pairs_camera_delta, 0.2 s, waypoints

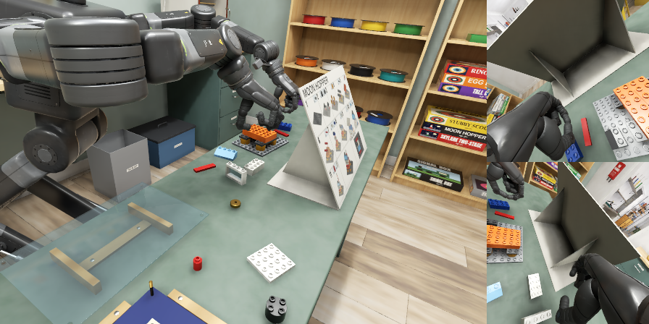R 38 -76 711, -7 87 48, 98 -2 19, 24, tips 17 19 106, 16 74 108, 6 43 74, -10 40 66, -22 39 59. L 149 -177 1026, -7 87 48, -87 -29 39, 0, tips 18 -39 106, 19 -51 108, 6 -44 73, -10 -40 65, -21 -39 59. Base. Camera 1173, 8 -87 -49

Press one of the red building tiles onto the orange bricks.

R: position x=+0 y=+0 z=+0 grip=-1 thumb thumb_x=+0 thumb_y=+0 thumb_z=+0 index index_x=+0 index_y=+0 index_z=+0 middle middle_x=+0 middle_y=+0 middle_z=-1 ring ring_x=+0 ring_y=+0 ring_z=+0 little little_x=+1 little_y=+0 little_z=-1 | L: position x=-3 y=+24 z=+13 rotation rx=-0.2 ry=+0.6 rz=+0.8 thumb thumb_x=+1 thumb_y=-2 thumb_z=-1 index index_x=+0 index_y=+2 index_z=-1 middle middle_x=+0 middle_y=+0 middle_z=-3 ring ring_x=+0 ring_y=+0 ring_z=-3 little little_x=+0 little_y=+0 little_z=-1
